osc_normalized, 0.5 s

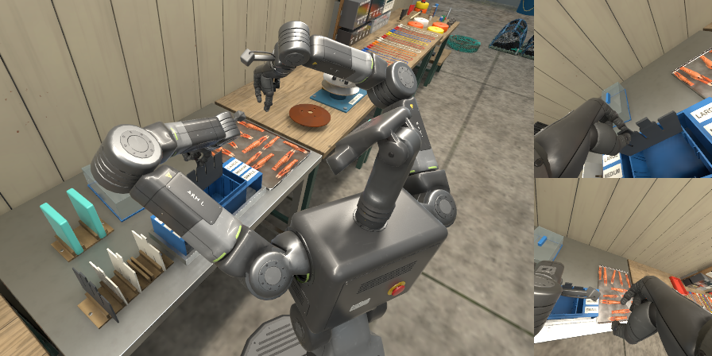R 433 51 1309, 0 0 -100, 100 0 0, 19, tips 15 23 124, 15 71 125, 7 44 75, -10 40 66, -21 39 59. L 487 230 1099, 8 -1 -100, -82 -56 -6, 0, tips 15 -41 124, 16 -55 125, 7 -45 63, -10 -43 56, -22 -42 51. Base. Camera -274 393 1753, 65 -35 -68, -41 -91 7

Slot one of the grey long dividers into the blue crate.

[0.000, 0.001, 0.000, 0.000, 0.000, 0.000, 0.60, 0.000, 0.000, 0.000, 0.000, 0.000, 0.000, 0.000, 0.000, 0.000, 0.000, 0.000, 0.000, 0.000, 0.000, 0.000, -0.005, 0.000, -0.077, 0.000, -0.019, -0.026, 1.00, 0.000, 0.000, 0.000, 0.000, 0.000, 0.000, 0.000, 0.000, 0.000, 0.000, 0.000, 0.000, 0.000, 0.000, 0.000, 0.000, 0.000, 0.000]
